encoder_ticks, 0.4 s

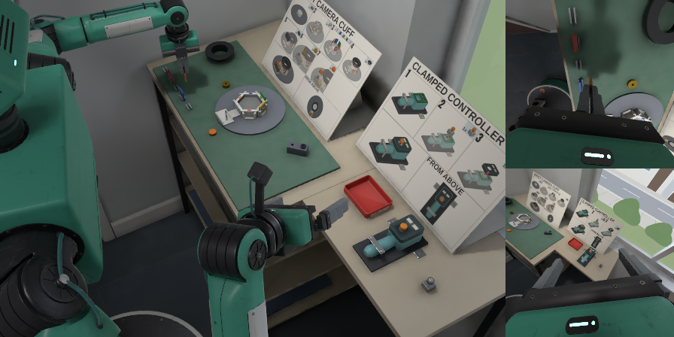R joints 41 40 -12 142 -119 89 -4, 498 -174 1315, 70 54 -47, 72 -56 42, 110. L joints -26 66 25 94 68 -88 82, 385 679 963, 0 0 -100, 100 -3 0, 4. Torso joints 779. Base. Camera 310 -667 2023, 13 64 -76, 97 -25 -4
2519,2502,1914,3659,693,3055,1997,110,1755,2797,2329,3116,2821,1041,2980,4,779,0,0,2048

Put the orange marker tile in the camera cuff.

2520,2502,1914,3660,693,3056,1998,110,2012,2859,2038,3112,2856,1059,2820,0,779,0,0,2048
